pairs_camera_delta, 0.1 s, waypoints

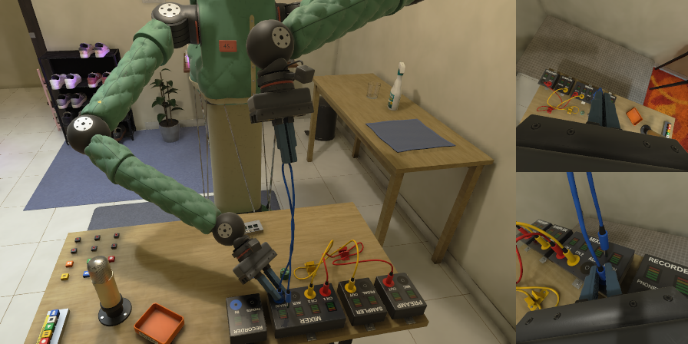R 53 310 886, 63 76 -14, -65 42 -64, 13. L 58 -29 649, 17 98 6, -94 18 -28, 3. Base. Camera 817, 1 -83 -56

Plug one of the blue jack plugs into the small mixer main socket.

R: position x=+0 y=+2 z=+1 rotation rx=+0.5 ry=-0.4 rz=+0.7 grip=-13 | L: position x=+0 y=+2 z=+0 rotation rx=-0.1 ry=+0.4 rz=+0.2 grip=-3 | base forward=+0 left=+0 turn_left=+0.0
